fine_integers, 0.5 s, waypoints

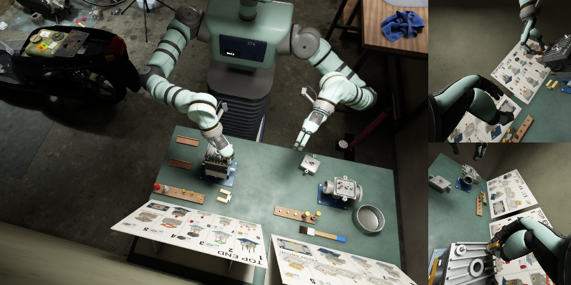R 596 37 208, 0 0 -100, 66 76 -1, 5, tips 13 30 104, 21 47 105, 6 47 105. L 508 259 242, 41 -13 -90, -86 26 -43, 37, tips 12 -14 105, 17 -64 105, 4 -64 106. Base. Camera 933 93 969, -45 -12 -89, -24 97 -1
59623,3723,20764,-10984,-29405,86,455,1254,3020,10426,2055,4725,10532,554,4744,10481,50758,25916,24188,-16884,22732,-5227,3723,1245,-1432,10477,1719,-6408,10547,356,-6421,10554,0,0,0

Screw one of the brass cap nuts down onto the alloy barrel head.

59594,3783,20665,-24767,-19336,89,0,1441,4185,10007,1882,4178,10339,523,4263,10278,50789,25988,24169,-16886,22729,-5213,3709,1228,-1429,10479,1716,-6417,10545,358,-6428,10550,3,0,-2
